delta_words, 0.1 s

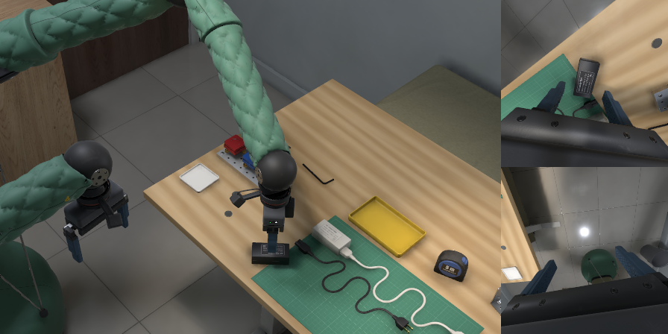R -261 1073 868, 0 100 0, -64 0 -77, 110. L 98 1222 1010, 2 100 -3, 5 3 100, 70. Camera 1310, 3 70 71, 100 -4 0

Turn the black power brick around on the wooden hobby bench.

R right 1 away 1 tipaway 0 L right 1 down 6 ccw 1
